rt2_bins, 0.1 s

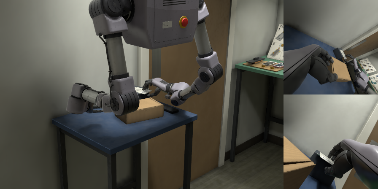R 433 -339 77, 75 18 -64, 62 15 77, 30, tips 15 24 124, 22 69 126, 5 69 125, -13 70 122, -33 71 109. L 311 28 141, -24 -96 -17, -95 19 26, 36, tips 15 -21 125, 23 -72 126, 5 -72 125, -13 -72 122, -33 -72 110. Base. Camera -1146 1102 796, 71 -63 -33, -66 -75 0

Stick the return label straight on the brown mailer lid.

0 128 128 128 128 128 128 176 128 128 128 128 128 128 128 128 128 128 128 128 128 128 128 128 128 128 128 128 128 160 128 128 128 128 128 128 128 128 128 128 128 128 128 128 128 128 128 128
